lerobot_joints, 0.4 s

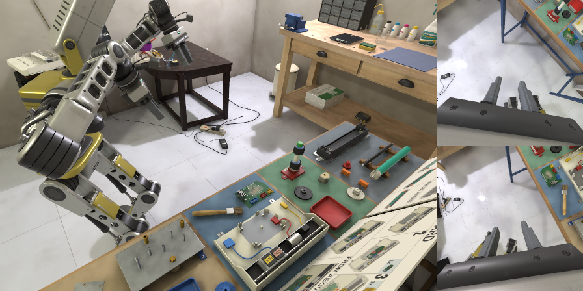R joints 119 52 -74 132 -74 89 57, 332 -122 1080, 42 22 -88, 47 -88 0, 46. L joints 123 62 -79 123 -76 96 50, 376 211 1108, 45 -12 -88, -26 -97 0, 36. Torso joints 326. Base. Camera 555 -810 1503, -4 78 -62, 100 6 1
{"right_j1.pos": 118.6, "right_j2.pos": 51.7, "right_j3.pos": -74.1, "right_j4.pos": 132.1, "right_j5.pos": -74.0, "right_j6.pos": 89.5, "right_j7.pos": 57.4, "right_grip.pos": 42, "left_j1.pos": 123.1, "left_j2.pos": 62.1, "left_j3.pos": -79.3, "left_j4.pos": 122.9, "left_j5.pos": -75.5, "left_j6.pos": 95.6, "left_j7.pos": 49.6, "left_grip.pos": 33, "t1.pos": 326.0, "forward.pos": 0.0, "left.pos": 0.0, "turn_left.pos": 0.0}

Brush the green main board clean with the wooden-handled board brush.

{"right_j1.pos": 118.4, "right_j2.pos": 51.7, "right_j3.pos": -74.1, "right_j4.pos": 132.1, "right_j5.pos": -74.2, "right_j6.pos": 89.4, "right_j7.pos": 57.3, "right_grip.pos": 42, "left_j1.pos": 123.0, "left_j2.pos": 62.0, "left_j3.pos": -79.4, "left_j4.pos": 122.7, "left_j5.pos": -75.7, "left_j6.pos": 95.6, "left_j7.pos": 49.4, "left_grip.pos": 33, "t1.pos": 326.0, "forward.pos": 52.4, "left.pos": 0.0, "turn_left.pos": 0.4}
